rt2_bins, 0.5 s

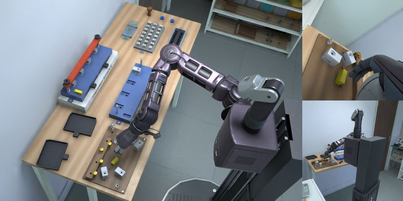R 473 -12 75, 13 -11 -99, 64 77 0, 49, tips 12 8 104, 20 70 105, 5 70 105, -8 34 55, -18 33 50. Base. Camera 381 614 1284, 1 -59 -80, -99 -13 8

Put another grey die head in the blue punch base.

0 125 192 126 128 127 166 99 128 128 128 128 128 128 128 128 128 128 128 128 128 128 128 128 128 128
